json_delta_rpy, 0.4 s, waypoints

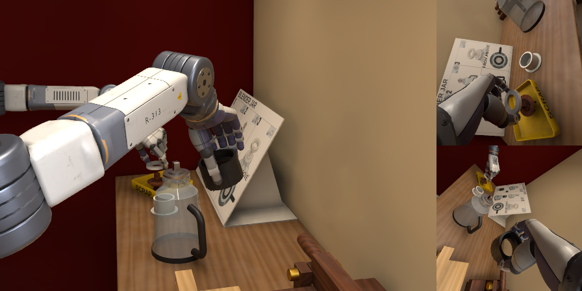R 555 -409 257, 29 -11 -95, 71 70 13, 63, tips 16 9 125, 21 87 125, 5 87 125, -12 80 122, -28 82 109. L 761 94 91, 37 6 -93, -17 99 0, 35, tips 15 -12 124, 15 -79 125, 7 -44 64, -10 -41 57, -21 -40 52. Base. Camera 12 -1028 541, 63 72 -29, 75 -66 -2

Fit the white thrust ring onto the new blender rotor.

{"right": {"position": {"x": -0.1, "y": -0.1, "z": 0.4}, "rotation": {"roll": 0.0, "pitch": 0.1, "yaw": 0.1}, "grip": 0.50, "thumb": {"thumb_x": 1.3, "thumb_y": 42.1, "thumb_z": -10.1}, "index": {"index_x": -1.5, "index_y": -25.1, "index_z": -3.0}, "middle": {"middle_x": 1.5, "middle_y": -16.1, "middle_z": -2.9}, "ring": {"ring_x": 0.2, "ring_y": -3.2, "ring_z": -0.3}}, "left": {"position": {"x": -41.1, "y": -80.3, "z": 49.0}, "rotation": {"roll": -0.1, "pitch": 0.4, "yaw": -6.7}, "grip": 0.21, "thumb": {"thumb_x": 0.9, "thumb_y": -12.0, "thumb_z": -1.1}, "index": {"index_x": 1.0, "index_y": 12.3, "index_z": -1.4}, "middle": {"middle_x": 0.0, "middle_y": -1.0, "middle_z": -0.8}, "ring": {"ring_x": -1.0, "ring_y": -1.4, "ring_z": -1.3}, "little": {"little_x": -0.2, "little_y": -1.5, "little_z": -1.4}}, "base": {"forward": 0.0, "left": 0.1, "turn_left": 0.0}}
